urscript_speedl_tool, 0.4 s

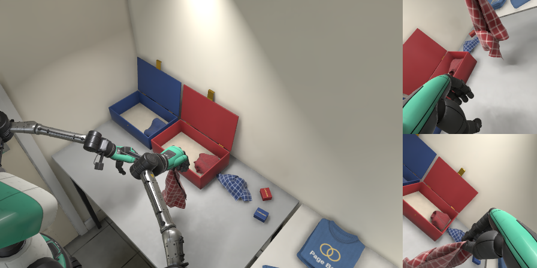R -98 862 662, 13 98 17, 55 -22 80, 0, tips 15 40 125, 22 49 125, 4 48 126, -13 47 122, -27 49 109. L -303 1040 775, -1 100 1, -98 0 -20, 41, tips 15 -19 124, 21 -75 126, 4 -75 126, -12 -75 121, -28 -77 109. Base. Camera 1205, -1 73 69, 100 1 0

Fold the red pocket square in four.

speedl(in_tool([0.039, -0.001, 0.006, 0.03, 0.00, 0.00]), a=5) # right
rq_move(255) # right
set_thumb([0.000, 0.000, 0.000]) # right
set_index([0.000, 0.000, 0.000]) # right
set_middle([0.000, 0.000, 0.000]) # right
set_ring([0.000, 0.000, 0.000]) # right
set_little([0.000, 0.000, 0.000]) # right
speedl(in_tool([0.000, 0.000, 0.000, 0.00, 0.00, 0.00]), a=5) # left
rq_move(148) # left
set_thumb([0.000, 0.000, 0.000]) # left
set_index([0.000, 0.000, 0.000]) # left
set_middle([0.000, 0.000, 0.000]) # left
set_ring([0.000, 0.000, 0.000]) # left
set_little([0.000, 0.000, 0.000]) # left
set_base([0.000, 0.000, 0.000])
